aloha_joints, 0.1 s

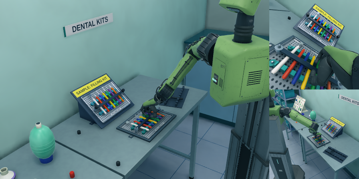R joints -49 64 111 -51 106, 263 -479 39, 2 1 -100, 63 -78 0, 14, tips 17 26 107, 17 68 108, 7 44 74, -10 40 66. Torso joints 847. Base. Camera 664 829 917, -21 -87 -45, -97 26 -4
[-0.858, 1.118, 1.933, -0.895, 1.844, 0.15, 0.017, 0.026, 0.107, 0.017, 0.068, 0.108, 0.007, 0.044, 0.074, -0.010, 0.040, 0.066, 0.847, 0.000, 0.000, 0.000]

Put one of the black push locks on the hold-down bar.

[-0.964, 1.281, 1.987, -0.908, 2.033, 0.15, 0.017, 0.026, 0.107, 0.017, 0.068, 0.108, 0.007, 0.044, 0.074, -0.010, 0.040, 0.066, 0.848, 0.000, 0.000, 0.000]
